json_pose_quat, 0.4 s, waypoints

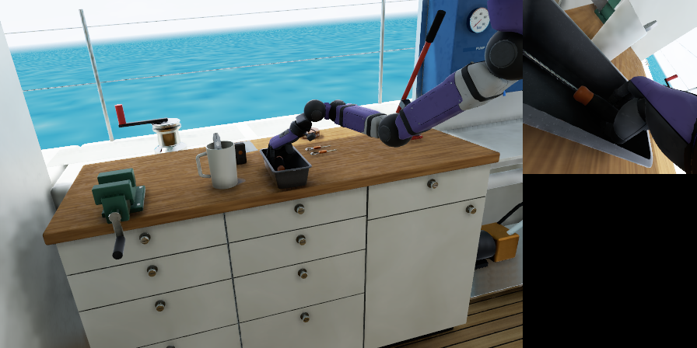R 363 -590 20, 6 -20 -98, 97 -21 10, 19, tips 14 29 121, 25 65 123, 7 61 122, -8 28 64, -17 31 57. Camera 692 662 506, -19 -91 -37, -97 23 -8
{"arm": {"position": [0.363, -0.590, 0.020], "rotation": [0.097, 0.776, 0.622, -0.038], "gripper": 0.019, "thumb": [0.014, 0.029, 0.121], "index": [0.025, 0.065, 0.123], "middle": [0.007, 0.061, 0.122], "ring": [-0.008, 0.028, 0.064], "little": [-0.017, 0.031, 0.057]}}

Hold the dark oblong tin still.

{"arm": {"rotation": [0.096, 0.776, 0.622, -0.037], "gripper": 0.006, "thumb": [0.014, 0.028, 0.121], "index": [0.025, 0.066, 0.123], "middle": [0.007, 0.062, 0.122], "ring": [-0.008, 0.028, 0.065]}}
